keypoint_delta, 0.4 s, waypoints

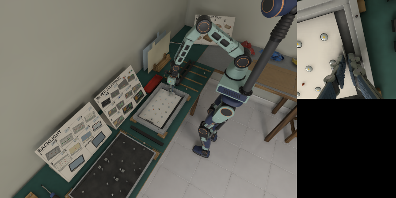R 200 1199 1107, -1 100 -1, 53 1 85, 10. Base. Camera 1226, 0 76 65, 100 0 0

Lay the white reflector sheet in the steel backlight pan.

R500486501503500504498500497 B500500500
